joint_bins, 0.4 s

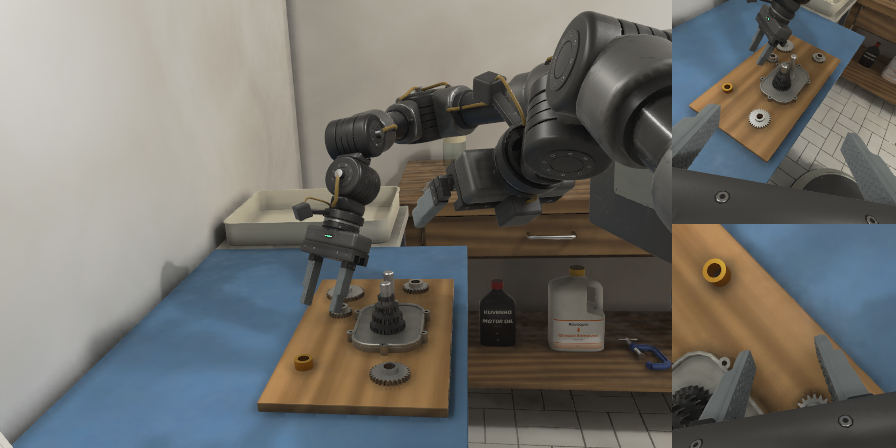R joints 69 63 -74 116 -61 -14 -84, 521 -322 65, 38 31 -87, 63 -78 0, 54. L joints 89 39 -65 142 -54 -4 -69, 383 22 294, 12 -82 -56, -99 -11 -6, 110. Torso joints 691. Camera 641 731 511, -14 -95 -28, -98 17 -8

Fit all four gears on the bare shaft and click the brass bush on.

128 131 129 130 128 129 127 126 128 128 128 128 128 128 128 255 128
